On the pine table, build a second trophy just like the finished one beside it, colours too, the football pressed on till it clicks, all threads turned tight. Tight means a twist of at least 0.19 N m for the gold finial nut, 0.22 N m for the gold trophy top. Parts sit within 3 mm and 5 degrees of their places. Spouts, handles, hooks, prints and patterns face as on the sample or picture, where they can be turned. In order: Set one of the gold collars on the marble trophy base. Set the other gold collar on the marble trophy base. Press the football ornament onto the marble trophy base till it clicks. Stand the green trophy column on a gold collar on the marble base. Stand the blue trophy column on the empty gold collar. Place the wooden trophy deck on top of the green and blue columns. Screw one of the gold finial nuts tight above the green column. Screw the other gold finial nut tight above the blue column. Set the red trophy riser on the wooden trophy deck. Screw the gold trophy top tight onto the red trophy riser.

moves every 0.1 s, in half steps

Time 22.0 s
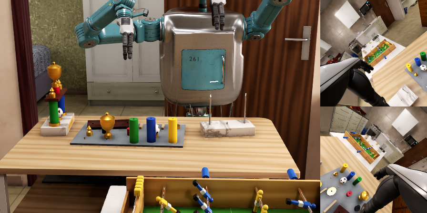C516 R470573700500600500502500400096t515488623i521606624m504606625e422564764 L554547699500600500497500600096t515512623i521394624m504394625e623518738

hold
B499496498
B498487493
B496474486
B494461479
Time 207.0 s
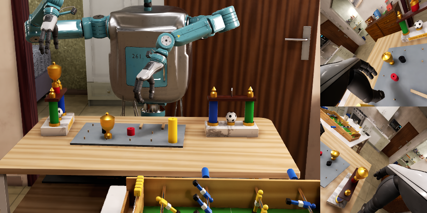C516 R389573734500600500480500402096t515488623i521606624m504606625e355564807 L484616685501600501560499580046t515483625i524423625m506423625e564545728

L425590495498456500500e393550477
L448584496498470500500e424554487
L469574498498482500500e450548494
L487556499e473536497
L498536498500498500500
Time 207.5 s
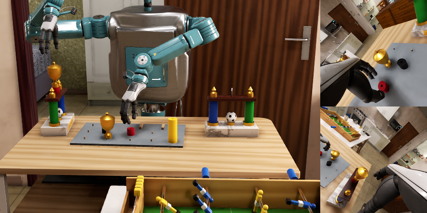C516 R389573734500600500480500402096t515488623i521606624m504606625e355564807 L471635684501600500539499592046t515483625i524423625m506423625e546557725

L500518500
hold
hold
hold
L503510495
L503520493500498502500
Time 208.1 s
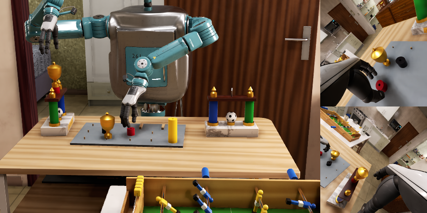C516 R389573734500600500480500402096t515488623i521606624m504606625e355564807 L471638684501600500539499592046t515483625i524423625m506423625e545559725

L503530495
L502532498
L500524498498500500500
L500516500
hold
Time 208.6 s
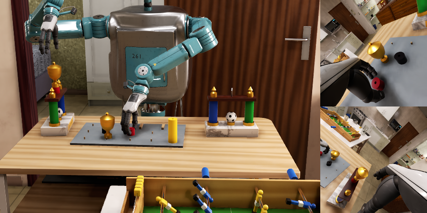C516 R389573734500600500480500402096t515488623i521606624m504606625e355564807 L472644683500600500539500592046t515483625i524423625m506423625e545564725

hold
hold
Lt500493500i500505500m500505500
hold
Lt500494500i500505500m500505500
Lt500495500i500505500m500505500
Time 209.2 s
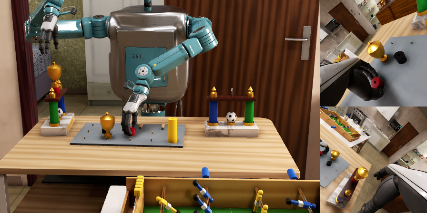C516 R389573734500600500480500402096t515488623i521606624m504606625e355564807 L472645683500600500539500592035t515477625i524427625m506427625e545564725

Lt500496500i500505500m500505500
Lt500496500i500505500m500505500
Lt500495500i500505500m500505500
Lt500495500i500505500m500505500
Lt500499500i499501500m501500500
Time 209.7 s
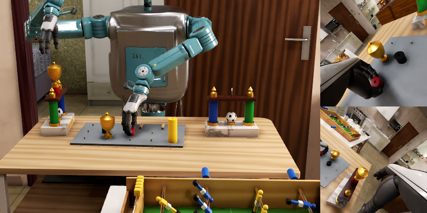C516 R389573734500600500480500402096t515488623i521606624m504606625e355564807 L472645683500600500539500592024t515473625i524434626m506434626e545564725

Lt500493498i499503499m500502499
Lt501487496i499506498m500505498
Lt501483495i499508498m499507497
L500496500i499508498
L500484500i499509498m500509497
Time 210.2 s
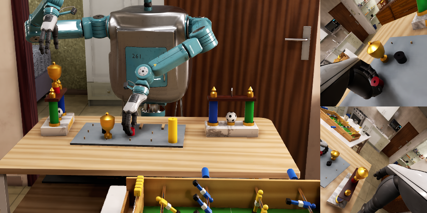C516 R389573734500600500480500402096t515488623i521606624m504606625e355564807 L472645683500600500539500592022t515471624i524434626m506434625e545564725

L502464500m500508497e506472499
L506442499e512456500
L518422500e529446502
L539404502e548436506
L562400504500498500500
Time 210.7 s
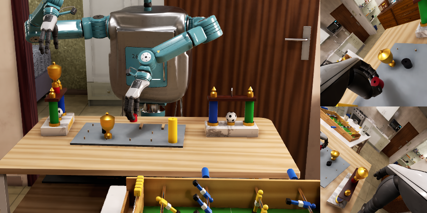C516 R389573734500600500480500402096t515488623i521606624m504606625e355564807 L476628683500600500539500592021t515471624i524435626m506434625e551552725

L581406506502496500500
L593416505
Re500500500 L603426505502498500500e599458537
L609436506500498500500e601464546
L614444507500496500500
